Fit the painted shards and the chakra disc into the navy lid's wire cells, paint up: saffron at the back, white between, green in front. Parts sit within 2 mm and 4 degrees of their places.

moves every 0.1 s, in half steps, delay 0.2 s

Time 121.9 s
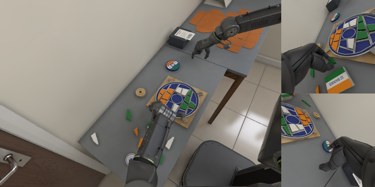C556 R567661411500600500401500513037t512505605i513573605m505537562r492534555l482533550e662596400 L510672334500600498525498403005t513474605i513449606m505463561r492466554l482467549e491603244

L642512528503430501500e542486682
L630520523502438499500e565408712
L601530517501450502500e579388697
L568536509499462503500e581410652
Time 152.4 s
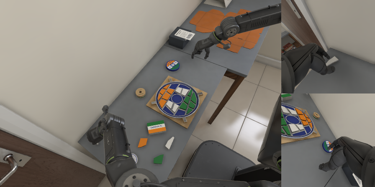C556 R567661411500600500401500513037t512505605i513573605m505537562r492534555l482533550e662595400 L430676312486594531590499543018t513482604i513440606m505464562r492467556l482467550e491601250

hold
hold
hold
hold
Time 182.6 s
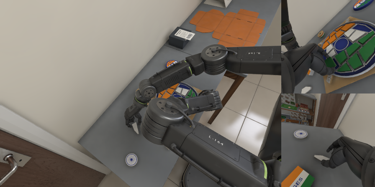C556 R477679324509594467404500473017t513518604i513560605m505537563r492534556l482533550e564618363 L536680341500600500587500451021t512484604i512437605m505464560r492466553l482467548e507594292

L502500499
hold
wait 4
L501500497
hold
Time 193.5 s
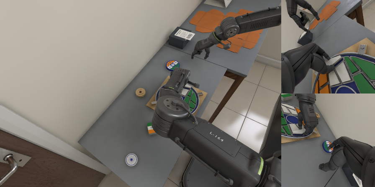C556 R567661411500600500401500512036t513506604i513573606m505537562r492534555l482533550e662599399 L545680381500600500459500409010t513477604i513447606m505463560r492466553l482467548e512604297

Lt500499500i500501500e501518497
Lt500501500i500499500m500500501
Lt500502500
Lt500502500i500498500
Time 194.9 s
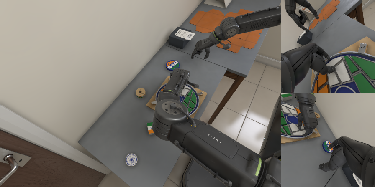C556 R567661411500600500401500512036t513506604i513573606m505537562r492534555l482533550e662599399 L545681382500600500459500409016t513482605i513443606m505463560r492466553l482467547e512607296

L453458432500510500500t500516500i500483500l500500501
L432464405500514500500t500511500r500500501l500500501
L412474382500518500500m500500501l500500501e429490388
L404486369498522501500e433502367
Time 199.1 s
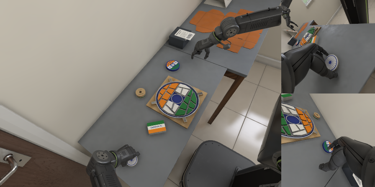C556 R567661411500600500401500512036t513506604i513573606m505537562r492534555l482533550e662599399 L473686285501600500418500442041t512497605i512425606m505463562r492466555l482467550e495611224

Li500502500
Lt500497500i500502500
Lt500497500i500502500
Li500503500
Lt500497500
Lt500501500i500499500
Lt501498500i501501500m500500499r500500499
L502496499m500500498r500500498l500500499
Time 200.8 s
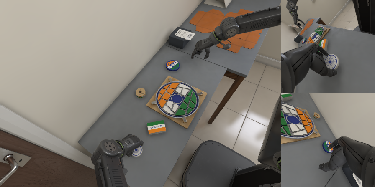C556 R567661411500600500401500512036t513506604i513573606m505537562r492534555l482533550e662599399 L482673298500600499430499429033t513492605i513429606m505463559r492465552l482467548e495605221

L603496623502446499500e484486563
L604496625503446501500e482478583
L604498625504446500500e483472601
L606498625504448500500
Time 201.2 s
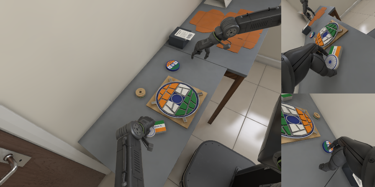C556 R567661411500600500401500512036t513506604i513573606m505537562r492534555l482533550e662599399 L496672315500600498451498413033t513492605i513429606m505463559r492465552l482467547e493604227

L605498624504448500500
L605502624503448501500
L604506625503446501500
L598514619504448500500
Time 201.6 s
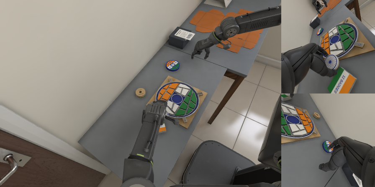C556 R567661411500600500401500512036t513506604i513573606m505537562r492534555l482533550e662599399 L515672339500600498482498402033t513492605i513429606m505463559r492465552l482467547e491601250

L587522609505452501500
L570530584505462501500e543560600
L552534560503472501500
L529530534
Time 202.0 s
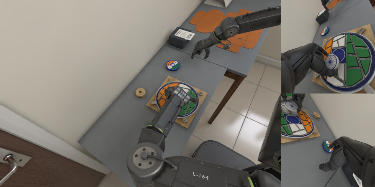C556 R567661411500600500401500512036t513506604i513573606m505537562r492534555l482533550e662599399 L530675357501600499509499400033t513492605i513429606m505463559r492465552l482467547e497612270

L514522515
hold
L502504499
hold
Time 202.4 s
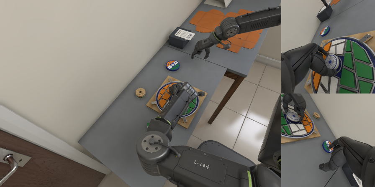C556 R567661411500600500401500512036t513506604i513573606m505537562r492534555l482533550e662599399 L534679362501600499516499401033t513492605i513429606m505463559r492465552l482467547e500615275

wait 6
L500500496
hold
hold
hold
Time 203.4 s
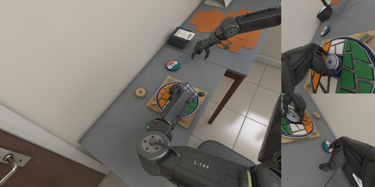C556 R567661411500600500401500512036t513506604i513573606m505537562r492534555l482533550e662599399 L534680362500600500516500401033t513492605i513429606m505463559r492465552l482467547e500616275

L498504497501500502500
L496510498
L495514496
L498514497t499498500i500502500
Lt500499500i500501500
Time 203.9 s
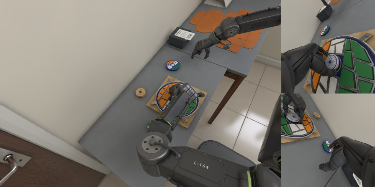C556 R567661411500600500401500512036t513506604i513573606m505537562r492534555l482533550e662599399 L533681362500600500516500401033t513492605i513429606m505463559r492465552l482467547e500617275

Lt500501500i500499500
Lt500502500i500498500
L499500498t500502500i500498500
Lt500502500i500498500
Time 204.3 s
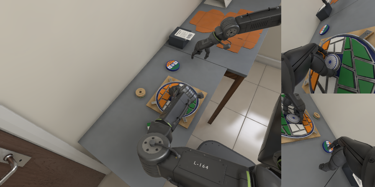C556 R567661411500600500401500512036t513506604i513573606m505537562r492534555l482533550e662599399 L533683361500600500516500401034t513492605i513428606m505463559r492465552l482467547e500618275

L501498497t500503500m500500502r500500501l500500501
L501488497r500500502
L498474497t500505500i500497500m500500503l500500501
L486454492500496500500t500509500i500491500l500500501
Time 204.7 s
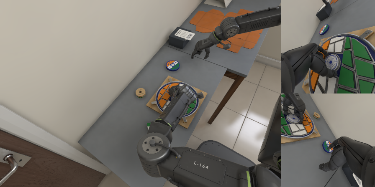C556 R567661411500600500401500512036t513506604i513573606m505537562r492534555l482533550e662599399 L533683362500600500516500401038t512495605i513426606m505463560r492466553l482467547e500618275

L471436487500490500500r500500501l500500501
L445422477500482500500l500500501e474448469
L421412468500474500500l500500501
L400394461500468500500r500501501
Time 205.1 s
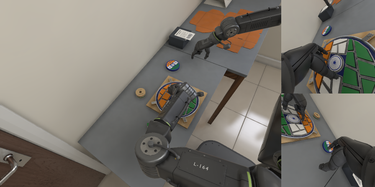C556 R567661411500600500401500512036t513506604i513573606m505537562r492534555l482533550e662599399 L530675360500600500519500402051t512504605i512417606m505463562r492466554l482467549e498612272

L390378456500464500500
L391372457500464500500
L399378460500466500500e484430445
Re498496504 L421402468500472500500e491442461
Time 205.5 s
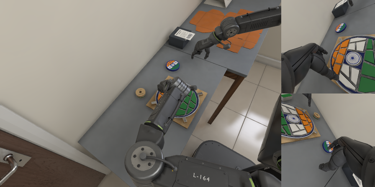C556 R567661411500600500401500512036t513506604i513573606m505537562r492534555l482533550e662599399 L516660355500600501534501406052t512504605i513417606m505463562r492466555l482467549e494604264

L441426475498480501500
L466458485498488501500
L483478491
hold
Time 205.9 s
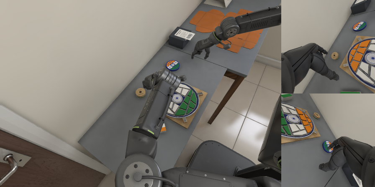C556 R567661411500600500401500512036t513506604i513573606m505537562r492534555l482533550e662599399 L501642350500600500550501414052t512505605i513417606m505463562r492466556l482467550e492593256

hold
hold
hold
hold
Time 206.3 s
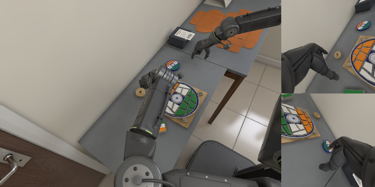C556 R567661411500600500401500512036t513506604i513573606m505537562r492534555l482533550e662599399 L500641349500600500552500414052t512505605i513417606m505463562r492466556l482467550e492593255

hold
hold
hold
hold
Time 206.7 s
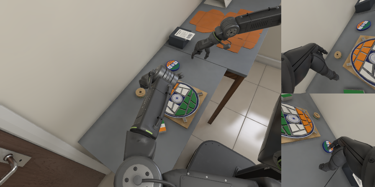C556 R567661411500600500401500512036t513506604i513573606m505537562r492534555l482533550e662599399 L500641349499600500552500414052t512505605i513417606m505463562r492466556l482467550e492593255

hold
hold
hold
hold
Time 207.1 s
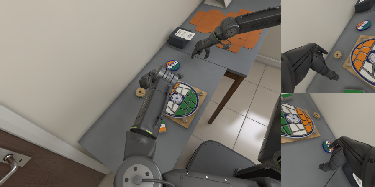C556 R567661411500600500401500512036t513506604i513573606m505537562r492534555l482533550e662599399 L500641349499600500552500414052t512505605i513417606m505463562r492466556l482467550e492593255

done
